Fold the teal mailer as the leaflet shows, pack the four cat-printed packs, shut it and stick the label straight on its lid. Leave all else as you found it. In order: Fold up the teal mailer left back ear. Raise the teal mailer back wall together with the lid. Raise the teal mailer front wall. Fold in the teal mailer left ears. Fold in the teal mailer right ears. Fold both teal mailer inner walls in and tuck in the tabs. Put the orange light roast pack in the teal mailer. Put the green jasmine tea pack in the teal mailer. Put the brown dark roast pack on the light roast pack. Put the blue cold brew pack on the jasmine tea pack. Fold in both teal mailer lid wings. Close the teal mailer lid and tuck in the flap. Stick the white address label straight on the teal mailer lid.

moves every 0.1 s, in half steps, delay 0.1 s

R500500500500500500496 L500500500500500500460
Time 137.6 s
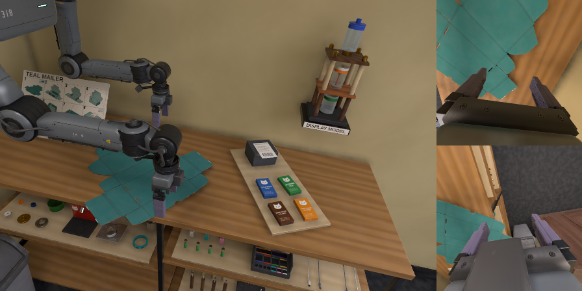C534 R480656400500600500482500402094e390600410 L456659521500600500518500598094e366611536

R478506517500492498500 L493506507503498496460
R443516547503480494500 L484514516508492489460
R416528568505472493500 L475520523510490485460
R412528569505470491500 L473522525510490485460
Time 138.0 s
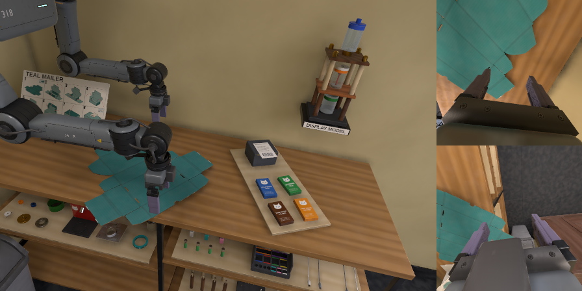C534 R471659407503600501492502400090e382603412 L453661523505600504515495599070e363611540

R417524566503470490500 L477520521510490487460
R417524566503470490500 L477520521509492489460
R416526568505470493500 L477522521508494489460
R416526568505472493500 L475522521507494491460
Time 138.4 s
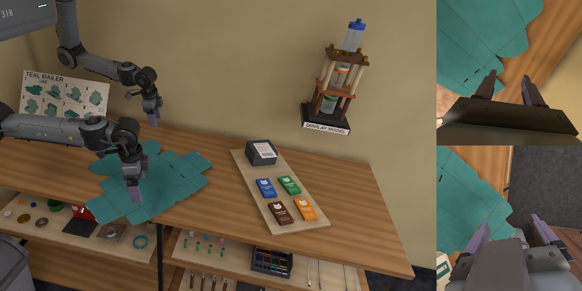C534 R452664422510599506515504401090e359610418 L448666528514598512507487599052e357608555

R418524568503472492500 L477520521507496495460
R419524566503470492500 L477520523504498497470
R417524566503470492500 L477522521
R414526567501470492500 L475522521502500500500
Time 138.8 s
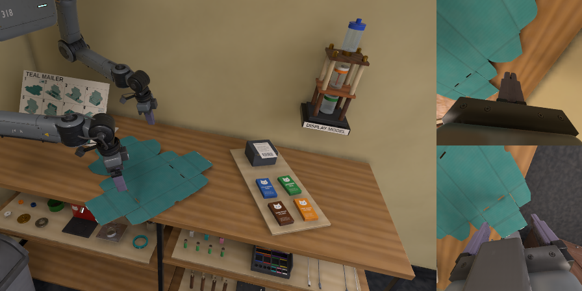C534 R434670437514598511537505407090e339610420 L443671533518597517504482598000e354604565

R417526566501472494500 L475520521501502504500
R419524566503472494500 L479520523499504506500
R418524568503470492500 L477520521497506508500
R416526568501470494500 L477520521497506510500
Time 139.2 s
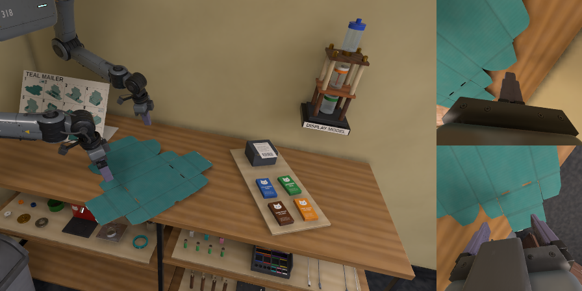C534 R415675452516598515557503418090e324608412 L437675538515598516506483598000e349603565

R419524566501470494500 L477522521497508510500
R421522566501470494500 L479520523496510512500
R426522559501474496500 L472524527496510514500
R444518545500480498500 L468528528496512514500
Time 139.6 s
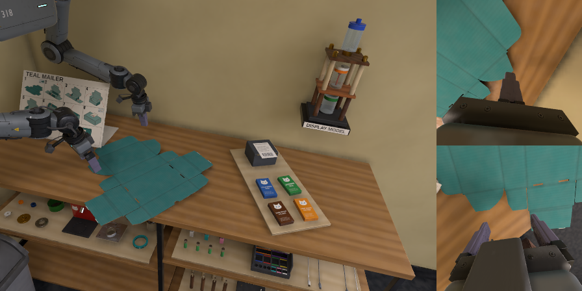C534 R397680466517597519575500433090e323606397 L432680543507599513514486598000e342604556

R466510528502488500500 L475520523497508510500
L491508511
R498500502
L502500500500500500500
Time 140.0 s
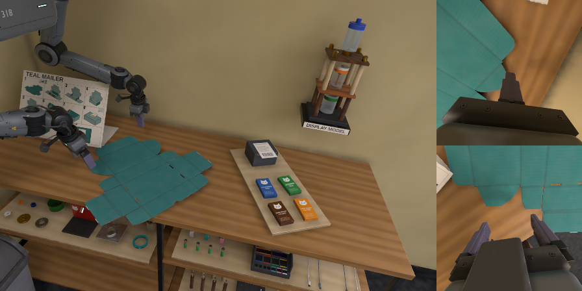C534 R390682471516597521579500439090e324605394 L428684546502599510520490597000e340604549

hold
hold
B501498503
B504493512
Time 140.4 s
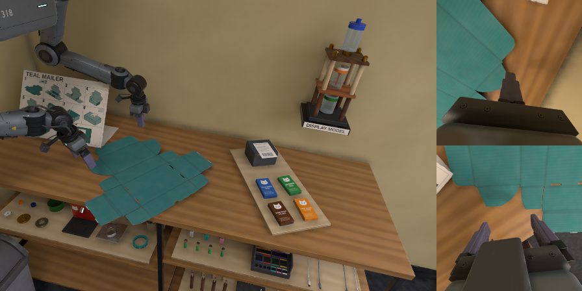C534 R390682471516597521579500439090e324605394 L428684547502599510520490598000e340604549

B508485524
B512478535
B516471545
B519466555
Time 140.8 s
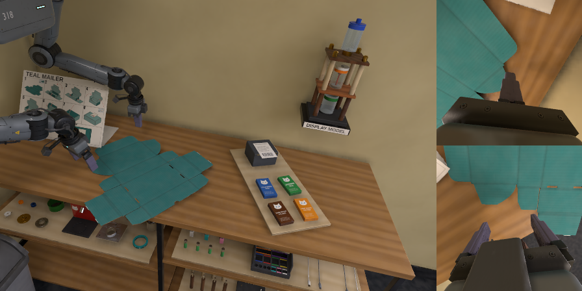C534 R393682466514597522584500446090e331605386 L424684545501599510511490599000e337605541

B522462563
B524458569
B526455573
B528454575
